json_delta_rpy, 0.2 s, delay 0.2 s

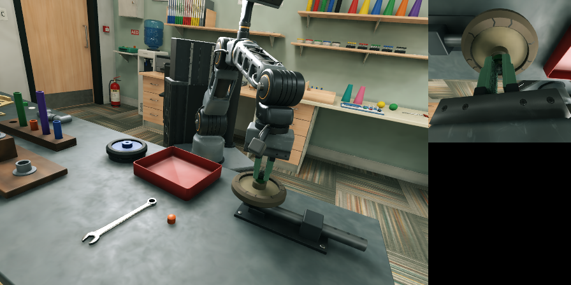R 539 -95 116, 1 0 -100, -65 -76 0, 12. Base. Camera 905 -419 366, -82 43 -38, 42 90 11

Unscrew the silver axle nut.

{"arm": {"grip": 0.29}}
